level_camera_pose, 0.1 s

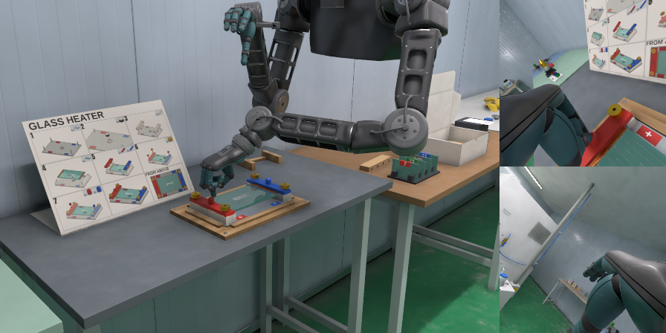R -20 96 1230, -11 70 -70, -9 -71 -69, 96, tips 15 -12 123, 21 106 124, 4 106 125, -13 107 122. L -99 469 1196, -15 99 -6, 89 16 43, 0, tips 21 -43 80, 19 -40 122, 6 -44 74, -10 -40 66. Base. Camera 546, 0 31 95, 100 0 0
R495524557489570430491429431096t500500500i500500500m500500500r500500500 L475617549485599494589516543000t500500500i500500500m500500500r500500500 B500500500

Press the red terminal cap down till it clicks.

R495524558489570430491429430096 L478623550488599494589514543000t500498500i498486505
